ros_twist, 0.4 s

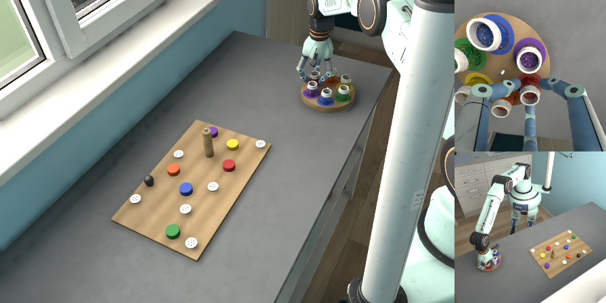R 665 -57 56, 2 -1 -100, 90 43 2, 36, tips 0 -26 146, 22 12 146, -23 13 146. Base. Camera -308 482 854, 68 -16 -72, -29 -96 -6

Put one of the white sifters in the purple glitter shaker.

twist: {linear: {x: -0.015, y: 0.017, z: 0.071}, angular: {x: 0.00, y: 0.00, z: 0.11}}
gripper: {position: 0.038}
thumb: {thumb_x: 0.000, thumb_y: -0.002, thumb_z: 0.003}
index: {index_x: 0.000, index_y: 0.000, index_z: 0.000}
middle: {middle_x: 0.000, middle_y: 0.000, middle_z: 0.000}
cmd_vel: {linear: {x: 0.000, y: 0.000}, angular: {z: 0.000}}
